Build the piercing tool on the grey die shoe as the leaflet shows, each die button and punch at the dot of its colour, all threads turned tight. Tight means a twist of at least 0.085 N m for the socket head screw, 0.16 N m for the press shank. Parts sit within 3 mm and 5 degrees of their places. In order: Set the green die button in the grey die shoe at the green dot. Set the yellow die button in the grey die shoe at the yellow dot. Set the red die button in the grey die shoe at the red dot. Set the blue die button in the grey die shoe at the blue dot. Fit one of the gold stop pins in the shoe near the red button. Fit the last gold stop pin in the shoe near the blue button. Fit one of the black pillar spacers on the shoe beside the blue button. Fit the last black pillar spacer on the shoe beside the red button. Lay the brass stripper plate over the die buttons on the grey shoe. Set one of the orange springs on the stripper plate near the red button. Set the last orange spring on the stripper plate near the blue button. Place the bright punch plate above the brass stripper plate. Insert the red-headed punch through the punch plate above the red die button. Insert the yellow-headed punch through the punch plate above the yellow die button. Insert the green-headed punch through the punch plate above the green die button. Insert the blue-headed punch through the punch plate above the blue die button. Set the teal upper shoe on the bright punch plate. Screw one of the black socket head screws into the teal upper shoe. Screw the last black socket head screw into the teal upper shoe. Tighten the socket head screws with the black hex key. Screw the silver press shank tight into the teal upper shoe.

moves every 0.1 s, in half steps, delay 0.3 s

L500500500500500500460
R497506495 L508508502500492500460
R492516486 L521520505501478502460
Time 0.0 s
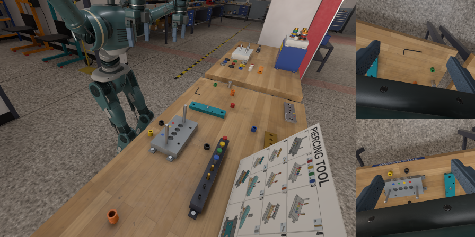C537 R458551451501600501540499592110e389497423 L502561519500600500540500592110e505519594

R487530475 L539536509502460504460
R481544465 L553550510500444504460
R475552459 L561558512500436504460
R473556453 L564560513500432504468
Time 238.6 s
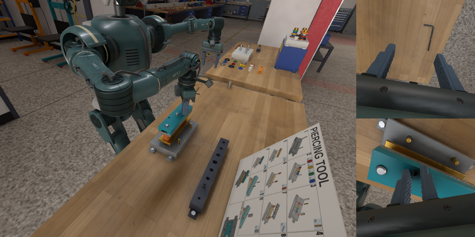C537 R512605400501600500529500404016e464554340 L549589494500600500411500546065e520548563

hold
hold
hold
hold
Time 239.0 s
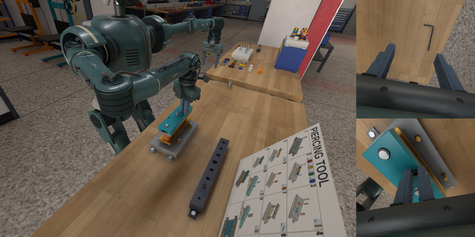C537 R512605400501600500564500424009e464554340 L549589494500600500411500546065e520548563

R500500500500544500500
R500500500500588500500
R500500500501604502500
R500500500501604502500
R500500500501604502500
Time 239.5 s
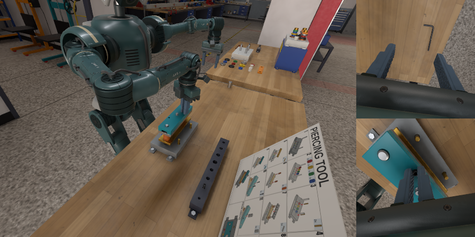C537 R512605400501600500554500416008e464554340 L549589494500600500411500546065e520549563

R500500500501606502500e500498500
R500500500501606502500
R500500500500606500500
R500500500500606500500
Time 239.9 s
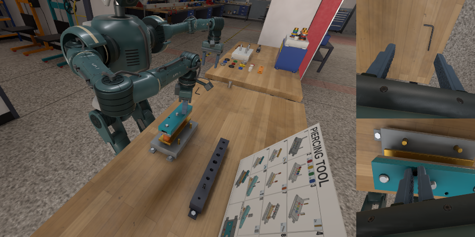C537 R512605400501600500480501402008e465555340 L549589494500600500411500546065e520549563

R499500498501606502500e500494500
R499500498501606502500
R499500498501606502500
R499500498501604502500
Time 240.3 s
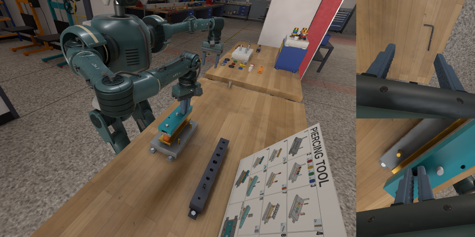C537 R512605401501600501416501445008e464555340 L549589494500600500411500546065e520548563

R499500498499604503500
R499498498499606503500e504496503
R497498499501606502500
R497498499501606502500
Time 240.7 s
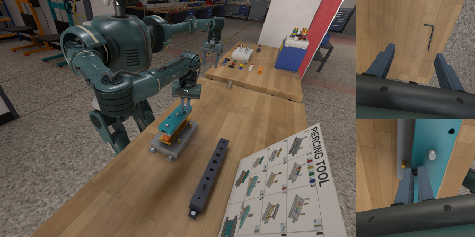C537 R512605401501600501402501521008e464555340 L549589494500600500411500546065e520548563

R497498499501604502500
R497498499501604502500e501498502
R497498499501606502500
R497498499501606502500e500496500
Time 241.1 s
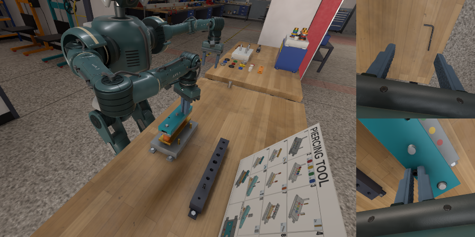C537 R512605401502600501447500585008e464555340 L549589494500600500411500546065e520549563

R497498499501606502500
R498498501501604502500
R498498501501606502500e499500498
R498498501503606501500
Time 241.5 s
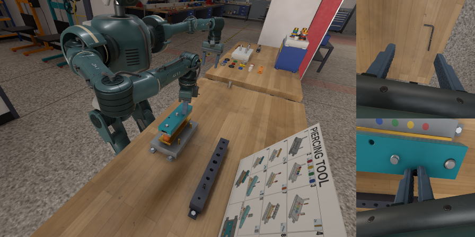C537 R512605400502600500522499598008e464554340 L549589494500600500411500546065e520548563

R498498501503606501500
R498498501501604502500e499494498
R500500500500492500500
hold
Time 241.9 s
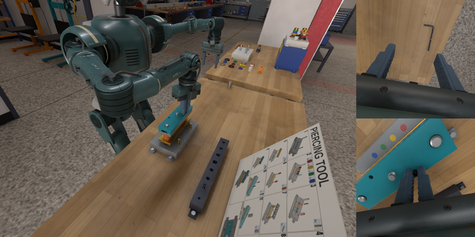C537 R512605400501600500585499553008e464555340 L549589494500600500411500546065e520548563

hold
hold
hold
R500500500500500500510
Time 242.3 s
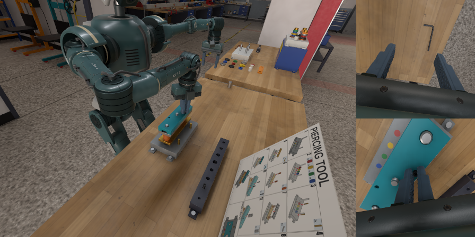C537 R512605401502600501592498539008e464554340 L549589494500600500411500546065e520548563

R500500500500500500508
hold
hold
hold
hold
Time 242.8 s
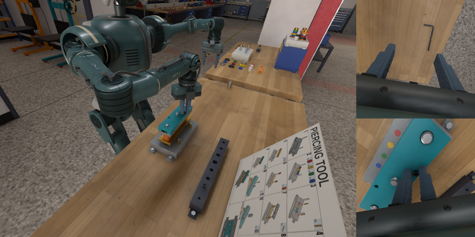C537 R512605401502600501592498539016e464555340 L549589494500600500411500546065e520548563

R501486497500496500500
R502472492500490500500
R507474471500476500500
R512488446500462500500
R517504423498452501500
R520514407497448499510
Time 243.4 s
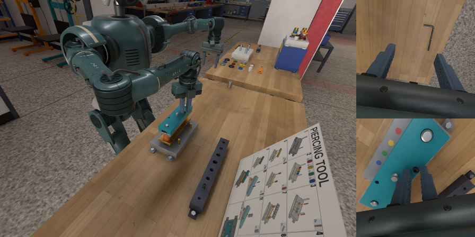C537 R512602400501600501590498543016e464553340 L549589494500600500411500546065e520548563

R522520402499448498500
R521522404500448500500
R520522403498446501500
R522522402497446499500
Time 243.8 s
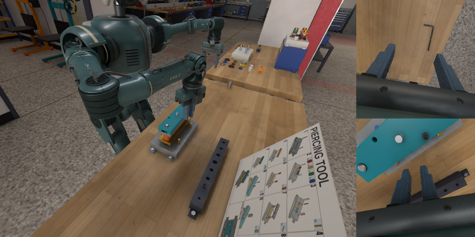C537 R516602384501600500572499570020e457554335 L549589494500600500411500546065e520548563

R523522404497448499500
R521524404499448498500
R520524403499446498500
R522524406497448499500e505500502
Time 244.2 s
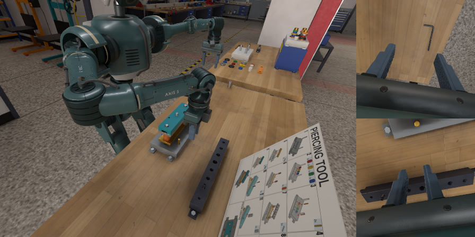C537 R520607363500600501540499592026e451556332 L549589494500600500411500546065e520548563

R521526409498448501500
R520526414498448501500
R515526435497458499500
R509524459497468499500
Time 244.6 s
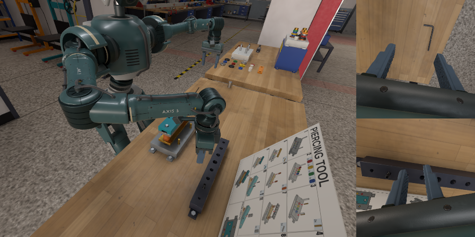C537 R525612343501600501502499600026e449557331 L548589494500600500411500546065e520549563

R504514482
R502504495500494500500
hold
hold
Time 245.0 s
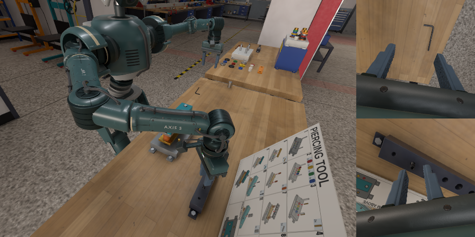C537 R528618329500600500471500596026e452559333 L549589494500600500411500546065e520549563

R500500500
hold
R500506500e501494502 Le498488501
R503518501
R504528503497500499500
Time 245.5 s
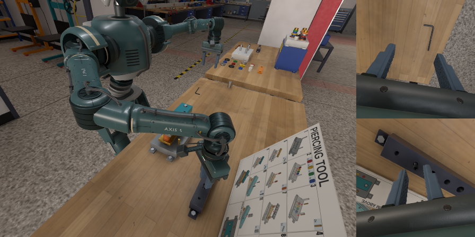C537 R529618328500600501469499595026e453560333 L549589494500600500411500546065e520549563

R501532502
R500520500
hold
hold
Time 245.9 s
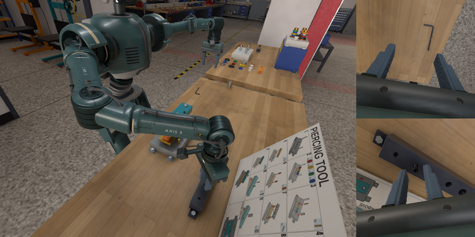C537 R529622328500600500469500595026e453560333 L549589494500600500411500546065e520547563

R501500502500500500474
hold
R500500500
hold
